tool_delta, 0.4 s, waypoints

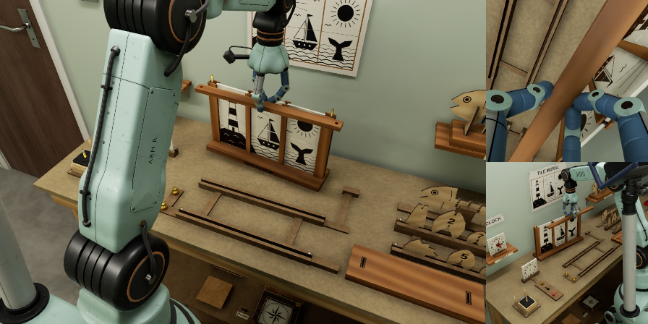R 48 480 761, -4 100 -7, 46 8 89, 19, tips 0 -24 147, 7 12 142, -7 12 142. Base. Camera 754, -1 66 75, 100 1 0

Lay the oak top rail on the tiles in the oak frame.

R529518497500500505484t500516493i498491497m502491497 B500500500
